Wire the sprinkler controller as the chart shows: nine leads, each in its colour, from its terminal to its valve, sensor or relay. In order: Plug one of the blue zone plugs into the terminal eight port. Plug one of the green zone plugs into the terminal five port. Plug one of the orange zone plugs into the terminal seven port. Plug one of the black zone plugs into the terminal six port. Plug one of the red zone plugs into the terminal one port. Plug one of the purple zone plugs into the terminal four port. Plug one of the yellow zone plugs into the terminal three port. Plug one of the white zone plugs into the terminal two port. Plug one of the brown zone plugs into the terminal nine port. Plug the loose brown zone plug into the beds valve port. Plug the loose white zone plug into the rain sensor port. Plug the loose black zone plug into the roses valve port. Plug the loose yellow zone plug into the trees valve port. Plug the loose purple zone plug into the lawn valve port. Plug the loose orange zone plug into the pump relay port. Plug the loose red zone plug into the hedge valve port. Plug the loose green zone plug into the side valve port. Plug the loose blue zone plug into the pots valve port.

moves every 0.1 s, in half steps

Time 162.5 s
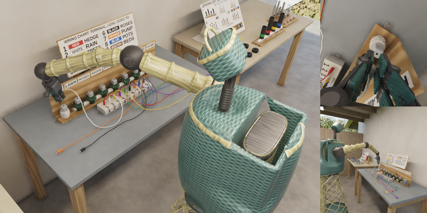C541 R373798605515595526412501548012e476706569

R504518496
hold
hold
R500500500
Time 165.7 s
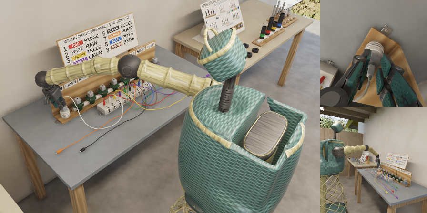C541 R371810606515595527413500549022e474718568

R497474492
R492454485
R489438475498498502500
R489426469492494505500
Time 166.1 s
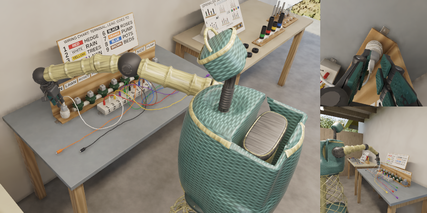C541 R369801603515595526412500548022e474712566

R492426465488490505500e517442506
R505436465481488508500
R514452462475486511500
R526468457471484511500
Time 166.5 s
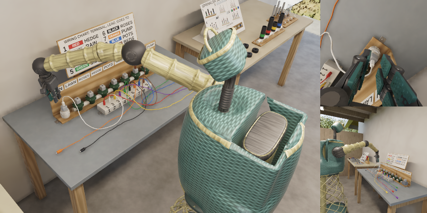C541 R369788595507599515408500540022e480697570

R533482450467484511500
R537494450465488512500
R541504452463490512503
R546512453463492512500
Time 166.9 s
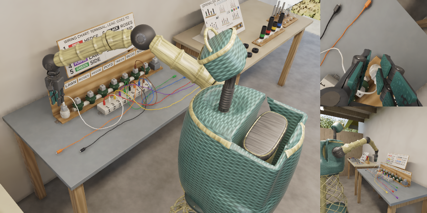C541 R376786585499600495405500532022e490684582

R546518455463494512500e549490588
R546522455461496510500e547508592
R544526457461498510500e545520592
R542528458463500510500e543530590
